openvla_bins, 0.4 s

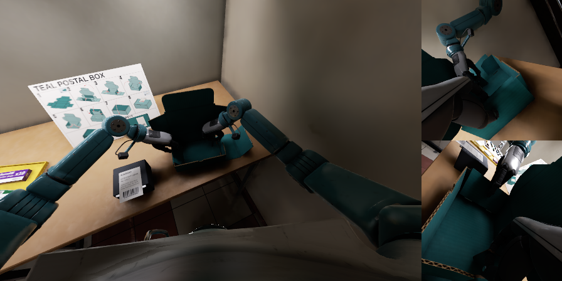R 6 -1 663, 6 57 82, -98 -12 15, 0, tips 18 36 106, 20 49 107, 7 45 63. L -178 46 606, 10 55 83, -96 27 -6, 0, tips 16 -51 121, 15 -83 125, 7 -42 55. Base. Head -6 54. Camera 1416, 0 -59 -81

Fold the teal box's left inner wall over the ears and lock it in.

128 127 128 128 128 128 0 126 111 146 123 150 150 128 128 130 128 128 128 128 128 128 1 128 128 128 128 128 128 128 128 128 128 128 128 128 128
